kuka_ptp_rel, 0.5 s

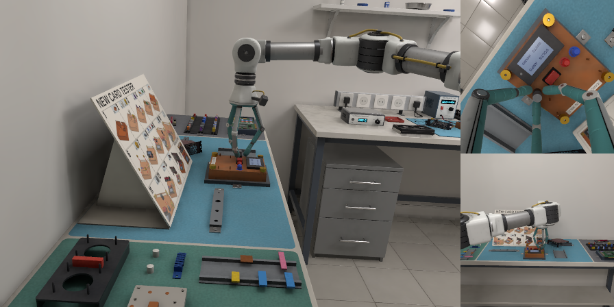R joints 105 55 -106 62 -81 86 166, 640 -435 55, 0 1 -100, 94 34 0, 21, tips 0 -16 199, 14 9 199, -16 8 200. Torso joints 297. Base. Camera 486 633 398, 16 -94 -31, -98 -19 6

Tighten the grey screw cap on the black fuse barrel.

PTP_REL {A1 2.26, A2 -0.22, A3 0.69, A4 -0.50, A5 -0.06, A6 2.93, A7 -0.20}
GRIP(23.6)
SET_thumb({thumb_x 0.0, thumb_y -1.5, thumb_z 0.8})
